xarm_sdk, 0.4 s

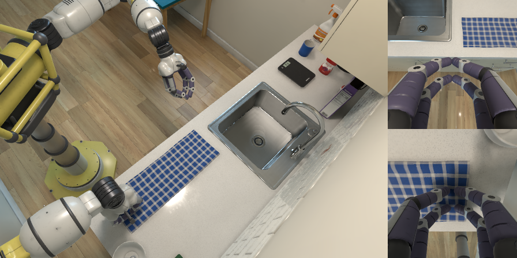R 685 -285 932, 1 1 -100, -50 -87 -1, 10, tips 30 -18 232, 29 17 231, -29 18 231, -29 -17 232. L 767 372 1037, 53 -31 -79, -50 -86 0, 0, tips 30 9 234, 29 -13 234, -29 -11 234, -29 12 234. Camera 961 -421 2160, -6 47 -88, 96 28 8
right.set_servo_cartesian([685.1, -284.8, 932.2, -179.2, -0.3, -30.1])
right.set_gripper_position(44)
right.move_thumb(29.7, -18.5, 231.9)
right.move_index(29.5, 17.5, 231.4)
right.move_middle(-29.5, 17.5, 231.3)
right.move_ring(-29.5, -17.3, 231.6)
left.set_servo_cartesian([767.3, 371.9, 1036.5, -180.0, -38.1, -30.2])
left.set_gripper_position(0)
left.move_thumb(29.7, 9.5, 234.0)
left.move_index(29.5, -13.1, 234.2)
left.move_middle(-29.5, -11.1, 234.1)
left.move_ring(-29.5, 11.5, 234.0)

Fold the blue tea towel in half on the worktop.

right.set_servo_cartesian([685.2, -285.7, 930.3, -179.3, -0.2, -30.1])
right.set_gripper_position(165)
right.move_thumb(29.7, -32.7, 234.8)
right.move_index(29.5, 33.3, 235.0)
right.move_middle(-29.5, 32.7, 234.8)
right.move_ring(-29.5, -32.6, 234.4)
left.set_servo_cartesian([767.4, 371.6, 1036.3, -180.0, -38.1, -30.3])
left.set_gripper_position(2)
left.move_thumb(29.7, 7.1, 232.9)
left.move_index(29.5, -10.8, 233.2)
left.move_middle(-29.5, -7.8, 232.6)
left.move_ring(-29.5, 9.3, 233.0)
